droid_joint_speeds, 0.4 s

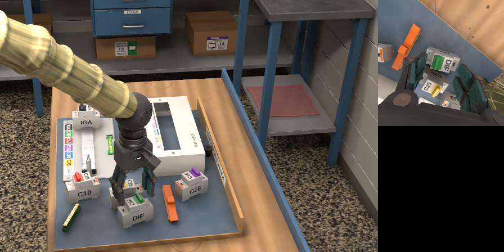R joints 148 32 4 108 -43 -47 107, 688 -409 107, -1 0 -100, -100 -2 1, 65. Torso joints 608. Camera 259 -1454 1050, 40 73 -55, 89 -46 4

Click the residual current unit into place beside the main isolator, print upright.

[-0.07, 0.00, 0.00, 0.00, -0.04, 0.07, 0.03, 0.42, 0.000]
